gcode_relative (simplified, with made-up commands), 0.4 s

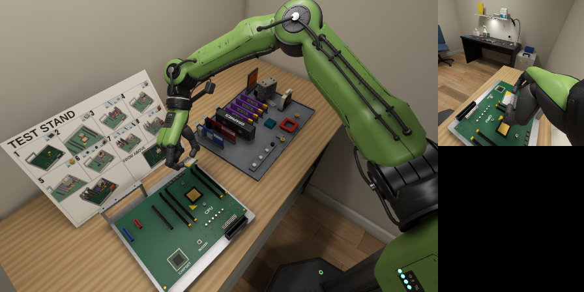R 453 -374 195, -24 38 -89, 71 70 11, 16, tips 16 24 107, 17 67 107, 6 45 63, -10 43 56. Base. Camera 440 9 730, -11 -62 -78, -98 18 0

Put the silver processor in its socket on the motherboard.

G91 G1 X0.4 Y0.5 Z-18.0 A-0.5 B-0.9 C-1.0 S1.0
M100 (index) 0.2 1.2 0.8
